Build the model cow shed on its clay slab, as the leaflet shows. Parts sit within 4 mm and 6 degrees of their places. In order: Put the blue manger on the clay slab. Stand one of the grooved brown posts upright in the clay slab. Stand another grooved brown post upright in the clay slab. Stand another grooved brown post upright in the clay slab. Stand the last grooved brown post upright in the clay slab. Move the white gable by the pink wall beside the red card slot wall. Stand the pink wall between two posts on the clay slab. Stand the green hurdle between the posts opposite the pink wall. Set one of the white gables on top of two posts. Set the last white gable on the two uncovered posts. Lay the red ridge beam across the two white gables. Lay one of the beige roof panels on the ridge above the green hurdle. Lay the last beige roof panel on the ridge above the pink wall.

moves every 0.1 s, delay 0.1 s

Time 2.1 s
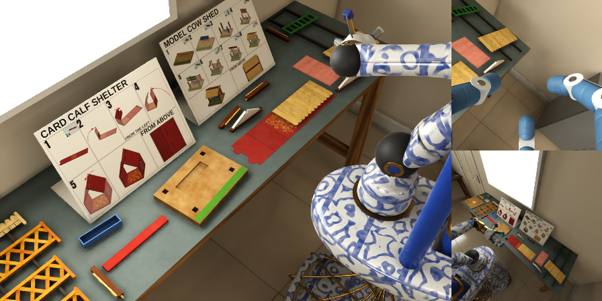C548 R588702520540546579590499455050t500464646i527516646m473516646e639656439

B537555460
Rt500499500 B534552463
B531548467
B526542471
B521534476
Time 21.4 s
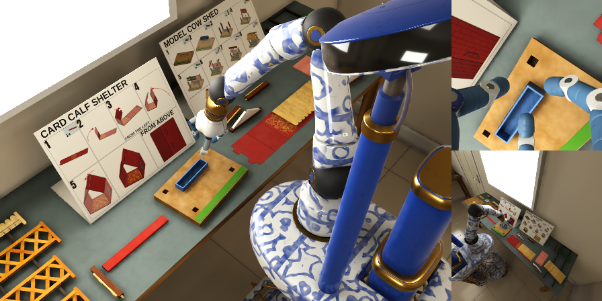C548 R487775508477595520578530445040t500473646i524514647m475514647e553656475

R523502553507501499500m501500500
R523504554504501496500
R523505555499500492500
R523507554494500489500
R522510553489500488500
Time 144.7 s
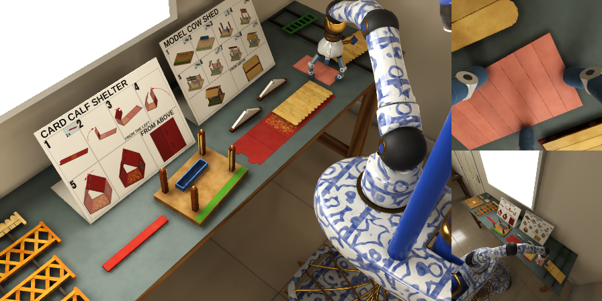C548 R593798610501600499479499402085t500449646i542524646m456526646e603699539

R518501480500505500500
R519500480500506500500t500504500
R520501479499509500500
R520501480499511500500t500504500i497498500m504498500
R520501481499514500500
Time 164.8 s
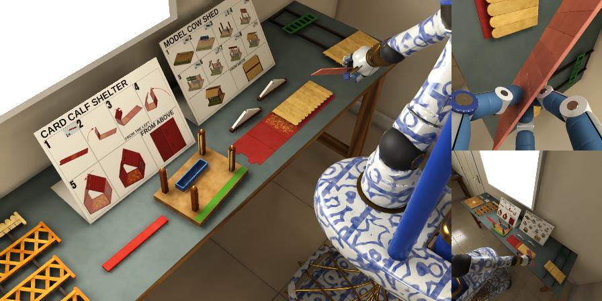C548 R599765576473576559490437577000t500487644i504502646m493502645e639658488

R447486469489486502500
R446487469489486500500
R446487468489486499500
R446487468489487498500
R446487469490488498500
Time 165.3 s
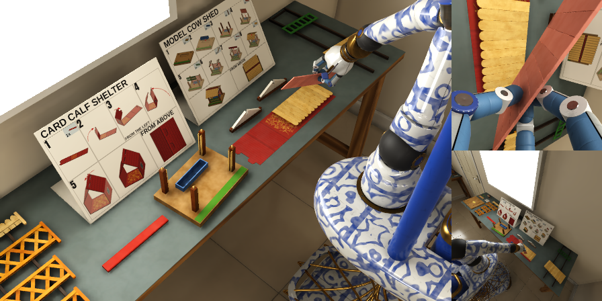C548 R572758559461585536472452583000t500487644i504502646m493502645e623651481

R446488469490488497500
R445488468491488496500
R445488468492488495500
R445488468493489494500
R446489468493489493500
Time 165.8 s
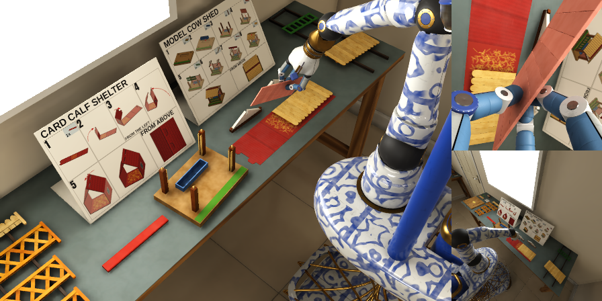C548 R544752542463592513452469582000t500487644i504502646m493502645e611650481

R446489467494490493500
R446490467495490493500
R445490467496491492500
R445491467497491492500
R445492466499491492500
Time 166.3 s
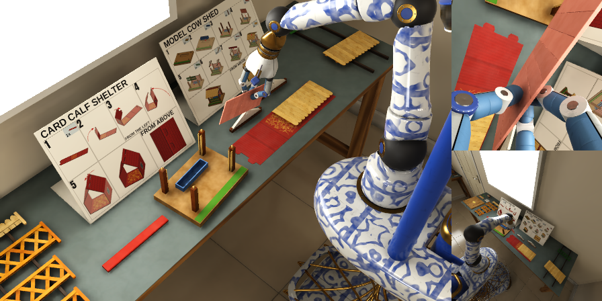C548 R517747525477597498434485574000t500487644i504502646m493502645e599655493

R446493465500492492500e452522518
R446494465501492492500
R447497466501492492500
R449502467502493493500
R454508470503495495500
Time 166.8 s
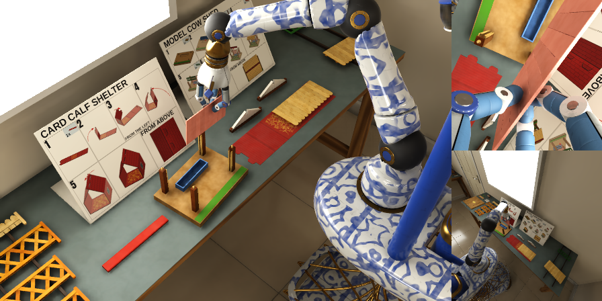C548 R489744508494600496422498563000t500487644i504502646m493502645e573667501

R466513478503496497500
R479515486
R491510494500499500500
hold
hold
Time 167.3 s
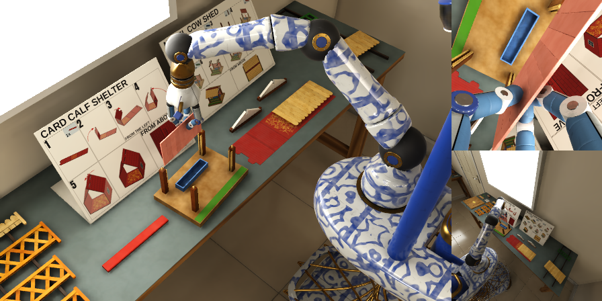C548 R474750498501600499419501558000t500487644i504502646m493502645e555678497

R500499500
hold
R499501501501500500500
R499502503502500500500
R498502503503500500500
R499502503503500500500
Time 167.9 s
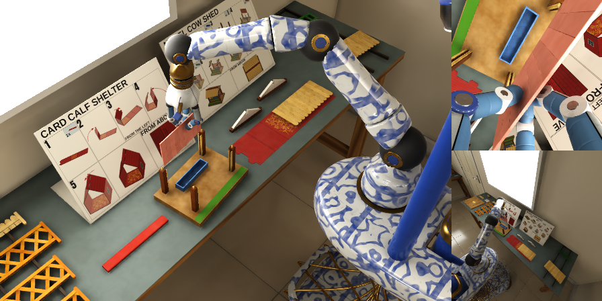C548 R473751499500600500419500558000t500487644i504502646m493502645e554679497

R499503503
R499503503502501499500
R499503502
R499504500501500500500
R500504500
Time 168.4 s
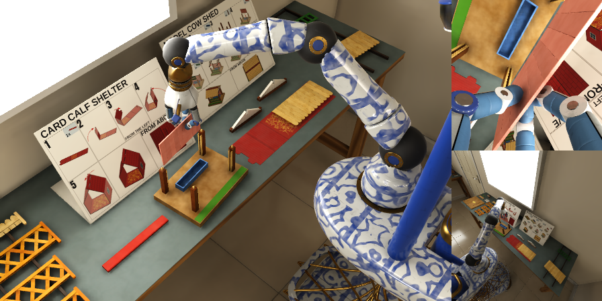C548 R473752500501600504419499559000t500487644i504502646m493502645e553679496

R501504500
R500503499
R499502498
R499502499498500501500
R500502501497500502500
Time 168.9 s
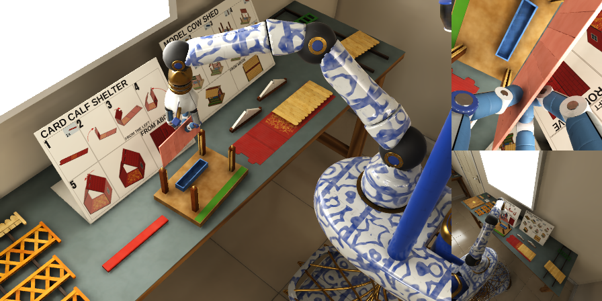C548 R472754500501600504419498558000t500487644i504502646m493502645e553680496

R502503502497500502500
R502503502498500502500
R501502502
R501502502499500501500
R501503501
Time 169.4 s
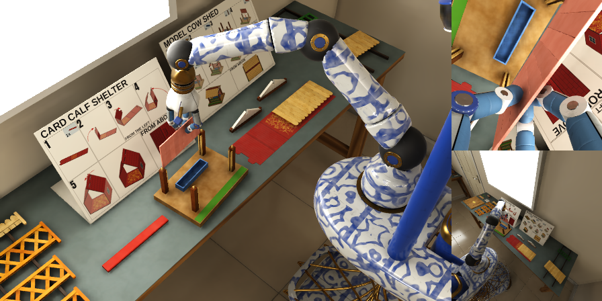C548 R473756501498600501419498558000t500487644i504502646m493502645e555679498

R501503501e501503505
R501503501
R500503501
R500503499
R500503499
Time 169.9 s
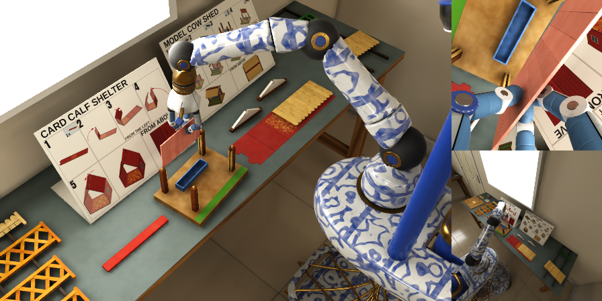C548 R473757501498600500419498559000t500487644i504502646m493502645e555680500

R500502500
hold
hold
hold
R501493500
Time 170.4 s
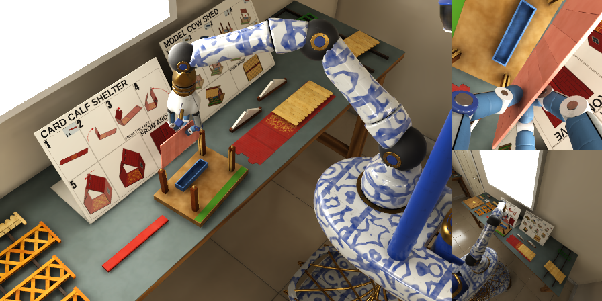C548 R473758501497600500419498558000t500487644i504502646m493502645e555680500

R501486500
R501483499502500499500
R501485498504500497500
R501489497505500496500
R502493498505500497500
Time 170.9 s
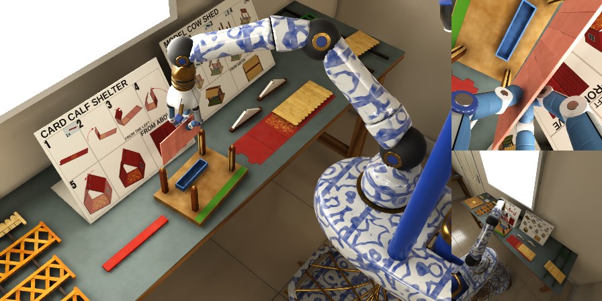C548 R473752501499600503419498558000t500487644i504502646m493502645e555679497

R501497498504499498500
R501499499
hold
hold
hold
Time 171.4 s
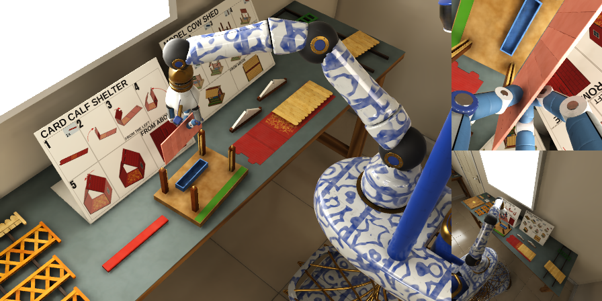C548 R474751500502600508418497557000t500487644i504502646m493502645e554678495

R499501500499500500500
R499502500498500501500
R498503500
R499503500499500501500
R499503500499500501500
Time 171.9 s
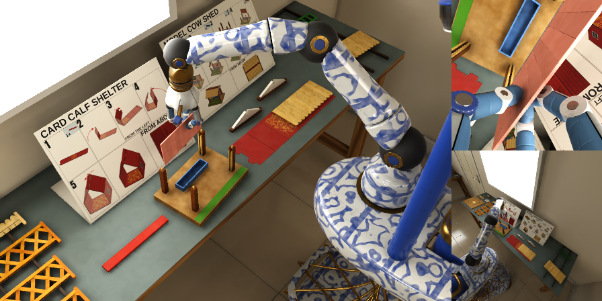C548 R473751500502600506418498558000t500487644i504502646m493502645e554679495

R500503500
R500504500
R500504500
R499503499
R499503498
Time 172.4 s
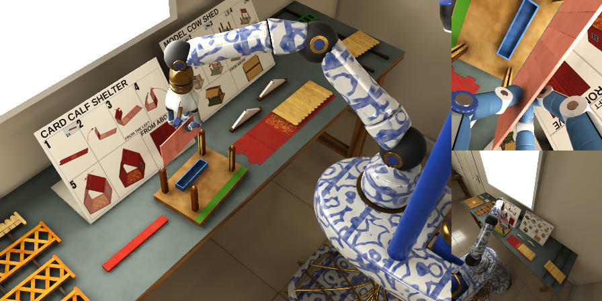C548 R473754500501600505418498558000t500487644i504502646m493502645e554679496

R500503499499500501500
R501502501498500502500
R501502502497500503500
R502503502497500502500
R501503502
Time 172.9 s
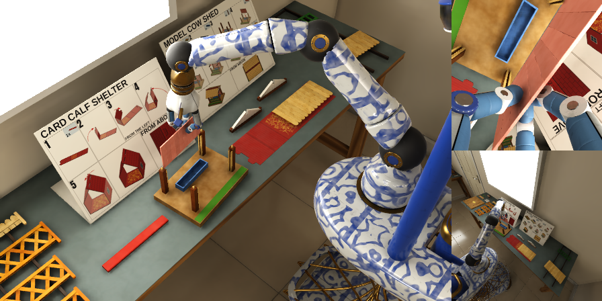C548 R473755500499600503418497558000t500487644i504502646m493502645e555679497

R501502502499500501500
R501503501
R501503501
R501503501
R501503500
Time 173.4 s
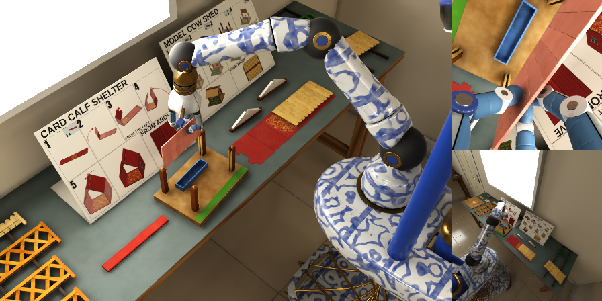C548 R474757501497600501418497558000t500487644i504502646m493502645e556679499

R500503500
R500503500
R500502500
hold
hold
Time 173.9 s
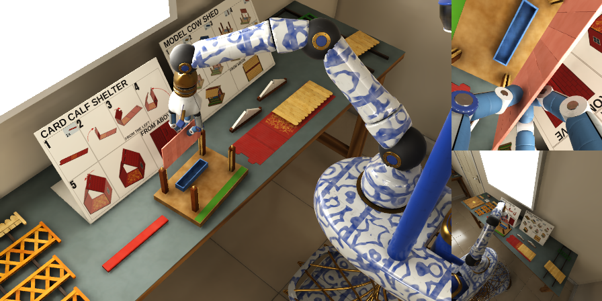C548 R474758501497600501418497558000t500487644i504502646m493502645e556679499

R500509500
R500518500
R500525500
R500526500500501500500
R501527500
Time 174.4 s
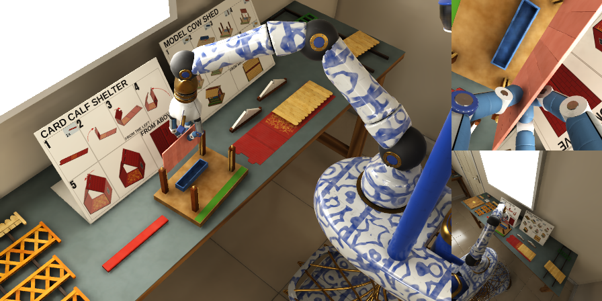C548 R474765501497600501418497558000t500487644i504502646m493502645e554681500

R501526500e494510506
R500522500
R500517500
R500511499500500500500
R500508500
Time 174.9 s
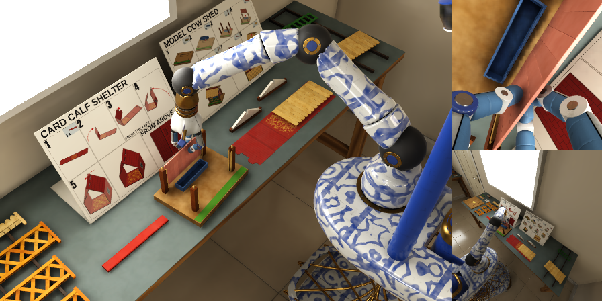C548 R474777501497600501419497558000t500487644i504502646m493502645e552685502

R500505500
hold
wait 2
Rt500506497i488494492m512495493
Rt500502499i496498498m504498498
Rt500499500i501500500m499500500
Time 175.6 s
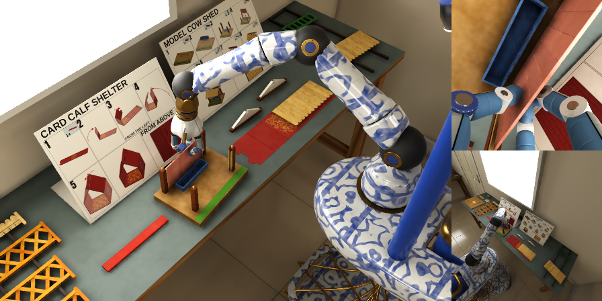C548 R474780500497600501419497558000t500487644i504502646m493502645e551686502

Rt500499500i501501500m499501500
Rt500498500i501501500m499501500
Rt500498500i502501500m498501500
Rt500497500
Ri504502500m496502500
Rt500498501i508505500m495504500
Rm495505500
R500498500t500497502i507505501m495505501
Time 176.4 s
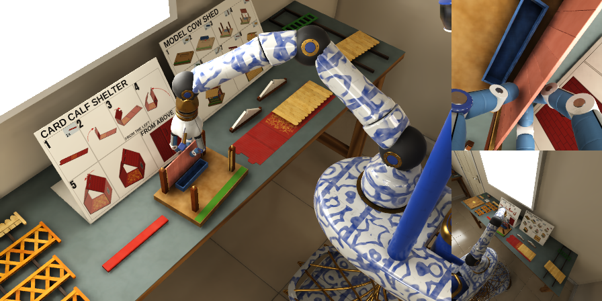C548 R474780500498600501419497558012t500482645i510505646m488505646e551686502

R500489500i505503501m495504501
R501480500
R501476500i502501500
R500478500
R500487500
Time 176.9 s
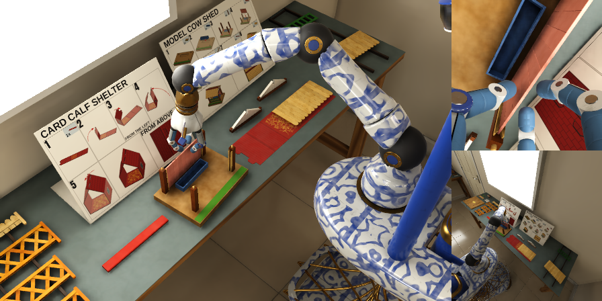C548 R474773500497600501419497558025t500479647i518510647m482510647e553683501

hold
R500499500
hold
R500498501
R502490503501500502500
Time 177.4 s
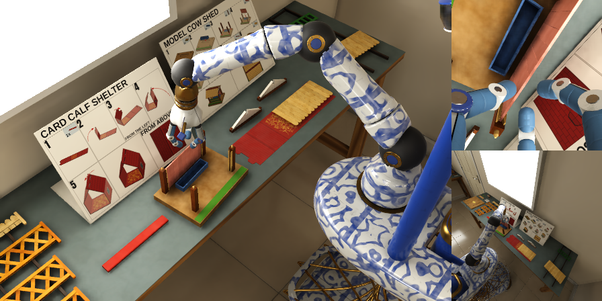C548 R474770500498600501419497558026t500479647i518510647m482510647e554682500

R505480508502501505500t500503500i497499500m503499500
R512474520503501510500t500502499i497499499m503499499
R518473533505502514500t500506497i492495496m508495496e543469507
R523478542507503515500t500501500i499500500m500499500
R525485547508503515500t500504499i495497498m504497498
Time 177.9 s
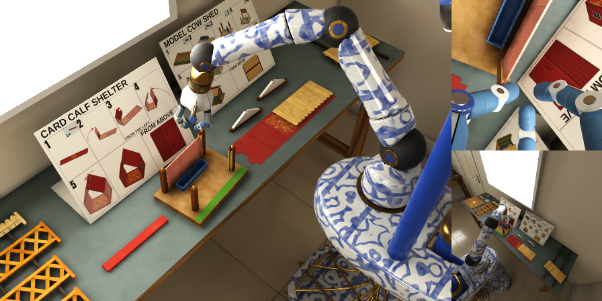C548 R479759511482598507422481560015t500484645i513508645m487508645e565672502

R526493550508503513500t500507498i491495496m509495496
R526498552508504510500t500499501i501501501m499501501
R524502549507504506500t500499501i500500501m500500501
R522504544506504504500t500496502i506503503m495503503
R517505534504503502500m497502502
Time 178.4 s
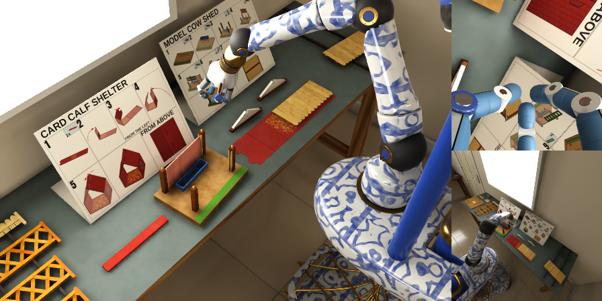C548 R492757537465591522431459560011t500485646i511507645m489506645e583663502

R512504523503502500500e506502506
R506502512
R502501504501501500500
hold
hold
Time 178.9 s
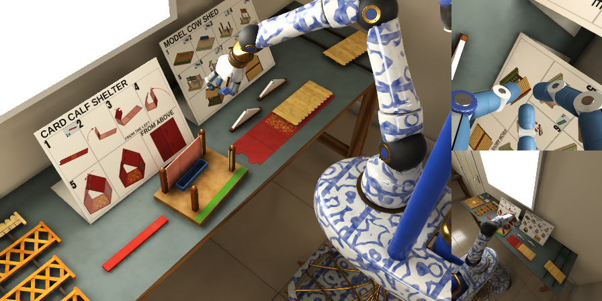C548 R496758545465590526433456561016t500484646i514508646m486508646e586663504

hold
B501496500
B502489500
B503480499
B504471499
B505463499
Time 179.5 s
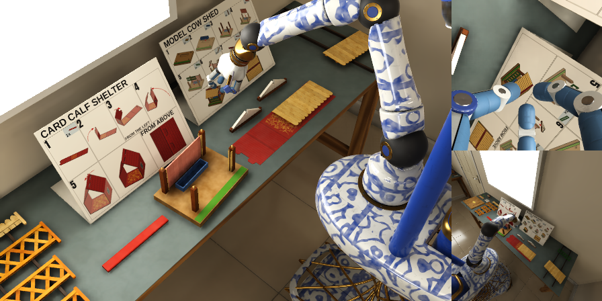C548 R498758549465590526434456561016t500484646i514508646m486508646e588663507

B506457499
B507451498
B508445498
B509440498
B510436497
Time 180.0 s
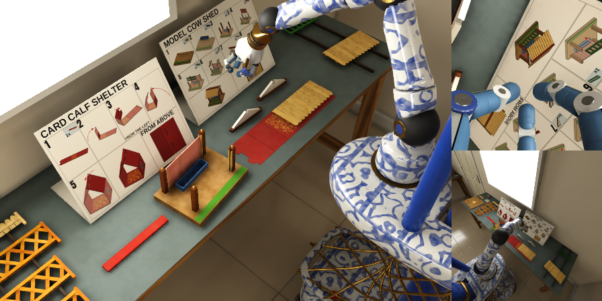C548 R512758569465590526434456561016t500484646i514508646m486508646e602663527

B510433497
B510431498
B510431498
B510432498
B510434497
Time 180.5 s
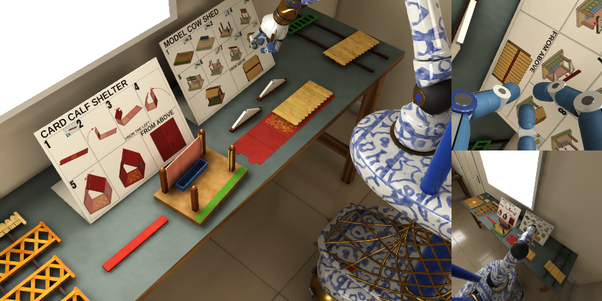C548 R533758599465590527435456562016t500484646i514508646m486508646e622663556

B510436497
B509439498
B508444498
B507450498
B506456498
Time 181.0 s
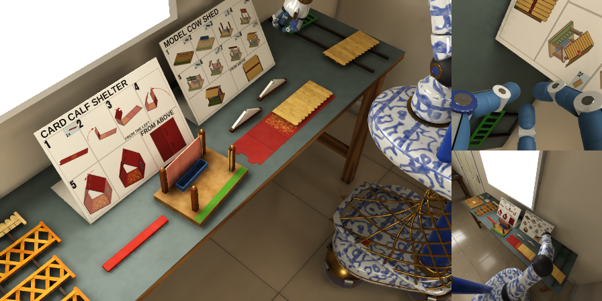C548 R553758628465590527435456562016t500484646i514508646m486508646e641663584

B506463499
B505471499
B503479499
B501488500
hold
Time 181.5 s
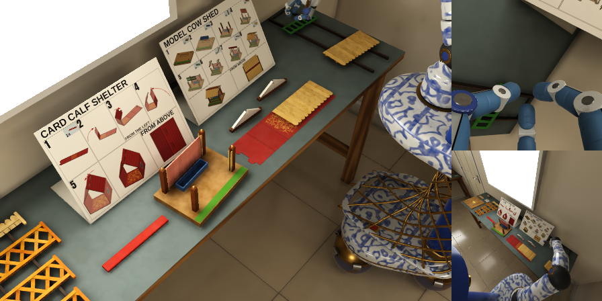C548 R564758643465590527435456563016t500484646i514508646m486508646e652663599

hold
hold
hold
hold
hold
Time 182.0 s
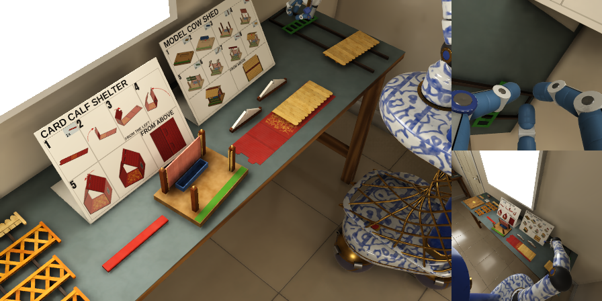C548 R564758644465590527435456562016t500484646i514508646m486508646e653663600

R505502510500501499500
R511506521501502499500
R517511534500503497500
R521514542499503495500
R523520547496504493500
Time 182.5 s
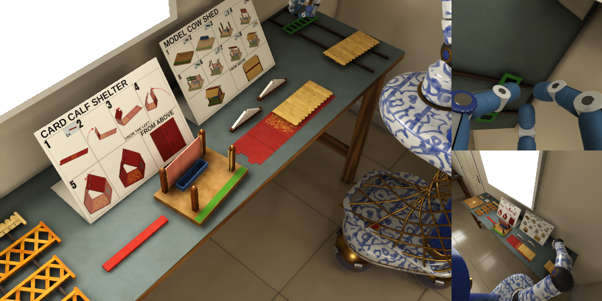C548 R568761652468590528436457564016t500484646i514508646m486508646e654665603

R524524548494504491500
R523529548491503489500
R521533545489503487500
R517537539487503487500e482556536
R513538530486502488500e478561530
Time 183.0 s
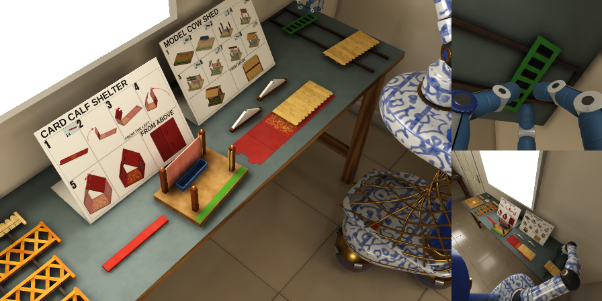C548 R581774675486598516434479572017t500484646i514508646m486508646e651682621

R510534519489502491500
R505525510494501494500
R502512504
R500504501
hold
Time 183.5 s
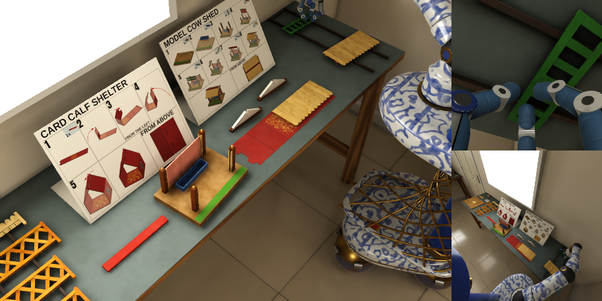C548 R586789684500600499434500575017t500484646i514508646m486508646e643704630

hold
hold
hold
R499499501
hold
hold
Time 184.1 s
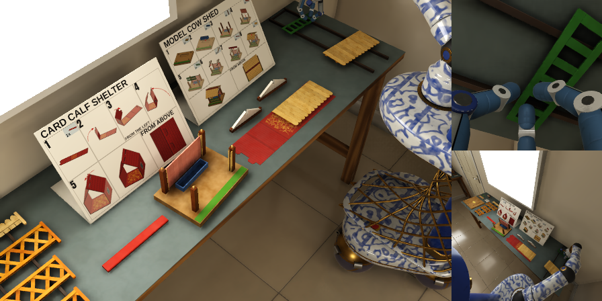C548 R585789684500600500434500575017t500484646i514508646m486508646e643704630

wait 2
R499501500
R497503499
R496504499499500499500
R496504500
R495504500
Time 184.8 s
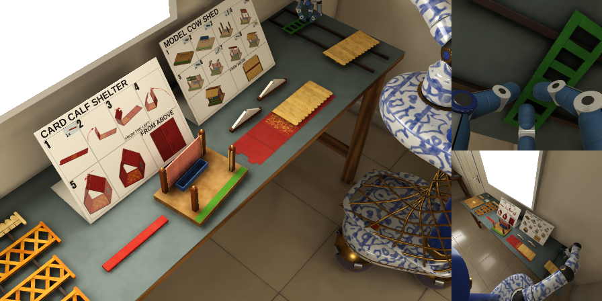C548 R584790684501600499434501575017t500484646i514508646m486508646e641706630

R496504500
R496504500500500499500
R496504500
R496503499
R496503499
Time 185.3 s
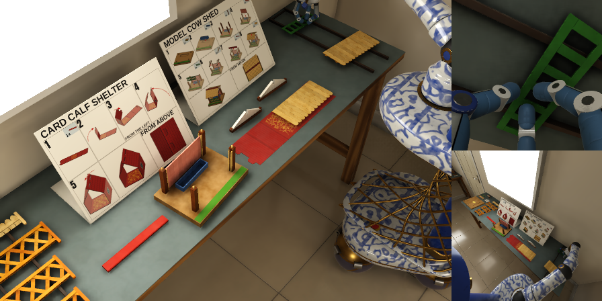C548 R582792684502600499434502575017t500484646i514508646m486508646e638709629

R496504500499500499500
R496505500
R497505500
R500505500
R501504500
